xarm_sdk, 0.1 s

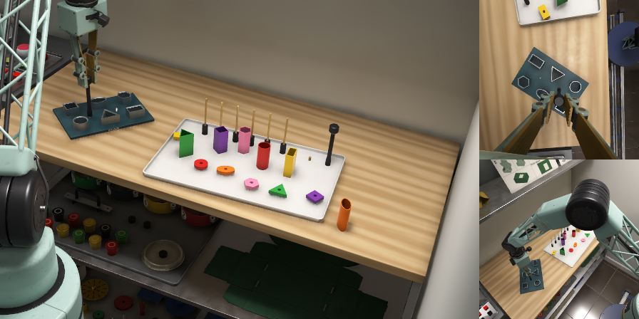R 790 342 1001, 0 0 -100, -98 20 0, 26. Base. Camera -692 -731 1987, 76 29 -57, 40 -91 7
arm.set_servo_cartesian([789.6, 341.6, 1000.6, -180.0, -0.1, -101.6])
arm.set_gripper_position(125)
base.move(0.0, 0.0, 0.0)

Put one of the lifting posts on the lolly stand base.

arm.set_servo_cartesian([789.2, 342.7, 998.6, -180.0, -0.1, -121.7])
arm.set_gripper_position(0)
base.move(0.0, 0.1, 0.0)
